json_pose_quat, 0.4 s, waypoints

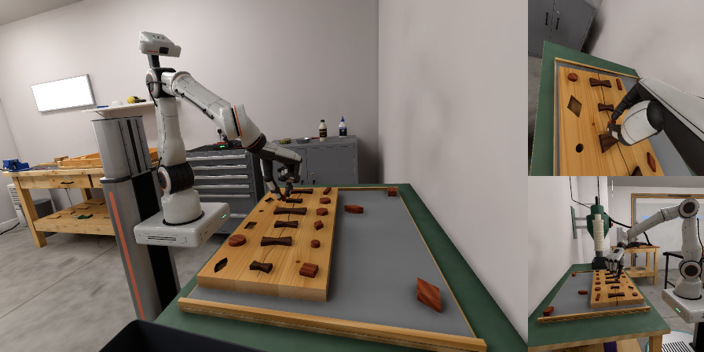R 516 -71 93, 5 5 -100, 64 76 7, 1, tips 22 50 176, 23 82 177, 9 64 89, -14 61 79, -31 59 72. Base. Camera 727 -876 369, -31 92 -25, 95 29 -10
{"arm": {"position": [0.516, -0.071, 0.093], "rotation": [0.016, 0.343, 0.939, 0.030], "gripper": 0.001, "thumb": [0.022, 0.050, 0.176], "index": [0.023, 0.082, 0.177], "middle": [0.009, 0.064, 0.089], "ring": [-0.014, 0.061, 0.079], "little": [-0.031, 0.059, 0.072]}, "base": [0.000, 0.000, 0.000]}

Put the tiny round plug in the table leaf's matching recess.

{"arm": {"position": [0.461, -0.092, 0.089], "rotation": [0.006, 0.341, 0.940, 0.026], "gripper": 0.000, "thumb": [0.023, 0.061, 0.173], "index": [0.024, 0.072, 0.174], "ring": [-0.014, 0.060, 0.080]}}
